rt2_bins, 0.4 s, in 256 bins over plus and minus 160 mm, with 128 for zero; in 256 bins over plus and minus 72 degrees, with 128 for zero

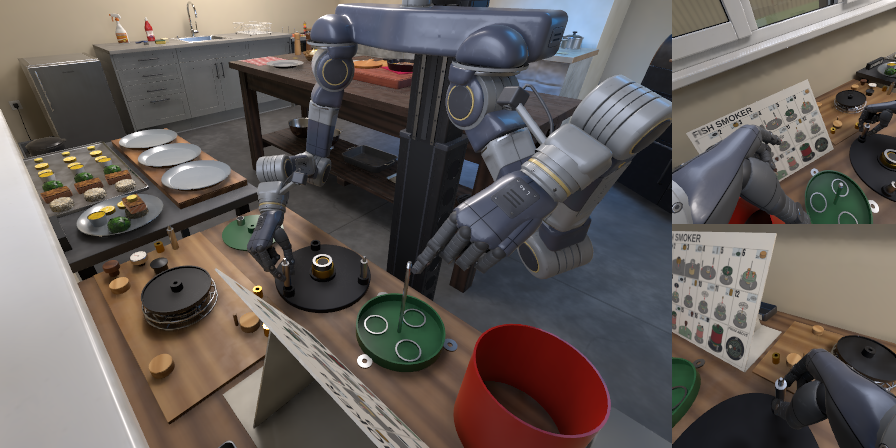R 440 33 70, -10 53 -84, 99 17 -1, 3, tips 15 33 124, 16 59 125, 6 45 63, -10 43 56, -22 42 50. L 372 352 282, -5 -37 -93, -99 13 0, 72, tips 15 12 123, 15 -106 124, 6 -44 75, -10 -40 66, -21 -39 60. Base. Camera 741 526 582, -56 -61 -56, -74 67 0

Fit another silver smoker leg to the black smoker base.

0 128 130 120 128 129 129 255 128 128 128 128 128 128 128 128 128 128 128 128 128 128 128 128 128 128 128 128 128 64 128 128 128 128 128 128 128 128 128 128 128 128 128 128 128 128 128 128
